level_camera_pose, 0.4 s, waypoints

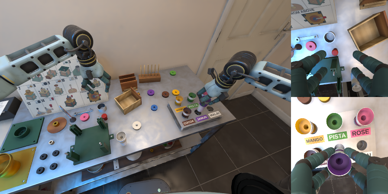R 283 429 339, -2 99 17, 99 0 15, 15, tips 19 -15 130, 19 16 130, -19 17 131, -19 -17 130. L -212 383 376, 0 100 0, 99 0 14, 48, tips 19 32 131, 19 -32 131, -19 -32 131, -19 32 131. Base. Head -8 50. Camera 1422, 0 77 64, 100 0 0
R571607335498599517599500515015t500500500i500500500m500500500r500500500 L447596344500600500599500514048t500500500i500500500m500500500r500500500 B500500500 E500500

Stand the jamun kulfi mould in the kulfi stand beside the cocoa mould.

R571609335497599517599500515001t499508497i500486495m500484494r500515494
